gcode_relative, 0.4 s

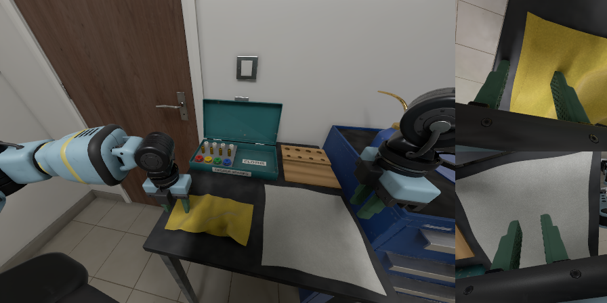R 502 -176 126, 1 1 -100, -99 -15 -1, 24. L 418 267 13, 1 -3 -100, 26 -96 3, 50. Base. Head 20 36. Camera 212 30 417, 76 28 -58, 34 -94 0

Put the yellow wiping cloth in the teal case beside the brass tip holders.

T2 G91 G1 X-0.1 Y0.0 Z0.6 A-0.1 B-0.2 C0.0 S47.1
